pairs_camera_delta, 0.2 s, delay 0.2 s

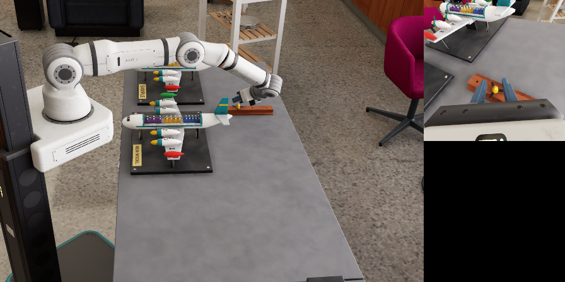R 111 -172 2091, -49 14 86, 81 -29 51, 34. Base. Camera 1073, 5 -83 -55

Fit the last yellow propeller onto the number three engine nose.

position x=-1 y=+11 z=+9 rotation rx=-0.1 ry=+0.1 rz=-0.1 | base forward=+0 left=+0 turn_left=+0.0
